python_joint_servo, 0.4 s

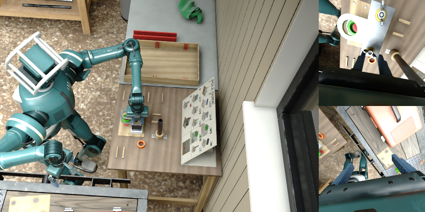R joints -5 127 33 102 -47 103 -150, 342 -338 411, 0 0 -100, 0 -100 0, 110. L joints 100 41 -104 106 -85 80 -3, 444 162 130, 1 0 -100, 92 39 0, 36. Torso joints 392. Base. Camera 895 -753 1871, -19 51 -84, 92 39 4
right.servo_j([-0.092, 2.211, 0.581, 1.787, -0.829, 1.798, -2.612])
right.gripper.move(0.110)
left.servo_j([1.747, 0.722, -1.821, 1.856, -1.485, 1.399, -0.060])
left.gripper.move(0.036)
torso.move(0.392)
base.move(0.000, 0.000, 0.000)

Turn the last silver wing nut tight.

right.servo_j([-0.094, 2.210, 0.580, 1.789, -0.830, 1.795, -2.611])
left.servo_j([1.772, 0.823, -1.858, 1.890, -1.481, 1.401, 0.253])
